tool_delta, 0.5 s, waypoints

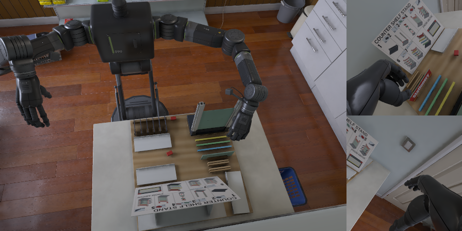R -421 703 399, 0 100 0, 15 0 -99, 96, tips 15 -12 123, 21 106 124, 4 106 125, -13 107 122, -28 104 102. L 304 922 424, -8 100 3, 32 0 95, 15, tips 15 -32 124, 21 -62 125, 3 -62 125, -12 -62 122, -28 -64 109. Base. Camera 1981, 4 88 48, 100 -4 0

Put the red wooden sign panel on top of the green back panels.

R499500500500500500500 L493453583475487474500t500500500i500500500m500500500r500500500l500500500 B500500500
